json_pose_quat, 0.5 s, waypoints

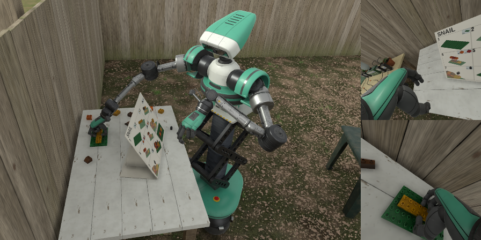R 658 -363 11, -5 6 -100, 85 -51 -8, 16, tips 17 25 107, 18 67 109, 6 45 63, -10 43 56, -22 42 51. L 462 192 265, 0 0 -100, -100 0 0, 53, tips 15 -13 124, 24 -81 126, 6 -81 125, -10 -40 66, -21 -39 60. Base. Camera 1129 893 1001, -55 -63 -55, -77 63 5
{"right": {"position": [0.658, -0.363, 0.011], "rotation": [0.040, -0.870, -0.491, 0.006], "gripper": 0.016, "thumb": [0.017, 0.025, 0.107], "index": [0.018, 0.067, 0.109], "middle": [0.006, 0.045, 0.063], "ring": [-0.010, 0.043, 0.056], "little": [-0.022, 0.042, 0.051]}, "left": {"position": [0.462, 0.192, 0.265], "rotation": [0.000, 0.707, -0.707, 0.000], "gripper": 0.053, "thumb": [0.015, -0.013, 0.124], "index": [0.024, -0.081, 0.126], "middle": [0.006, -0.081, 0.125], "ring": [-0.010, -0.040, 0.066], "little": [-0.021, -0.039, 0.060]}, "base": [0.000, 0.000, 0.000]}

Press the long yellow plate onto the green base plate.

{"right": {"position": [0.659, -0.364, 0.006], "rotation": [0.039, -0.869, -0.493, 0.005], "gripper": 0.001, "thumb": [0.017, 0.034, 0.103], "index": [0.019, 0.058, 0.105], "little": [-0.021, 0.041, 0.052]}}
